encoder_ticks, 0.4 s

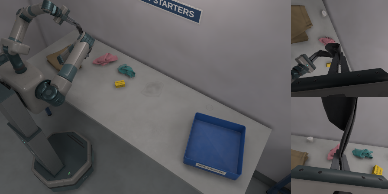R joints 109 -10 -127 114 -140 89 -40, 629 94 222, 90 -1 -44, -1 -100 0, 4. L joints 104 36 -63 114 80 -98 148, 624 129 515, 61 -20 -77, 73 -23 64, 8. Torso joints 755. Base. Camera -326 -1199 1565, 51 36 -78, 59 -81 2
3294,1932,599,3346,457,3063,1596,4,3235,2461,1334,3347,2960,935,3734,8,755,0,0,2048

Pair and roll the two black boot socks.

3338,2030,549,3415,271,2901,1541,0,3239,2460,1336,3343,2963,932,3733,8,755,0,0,2048
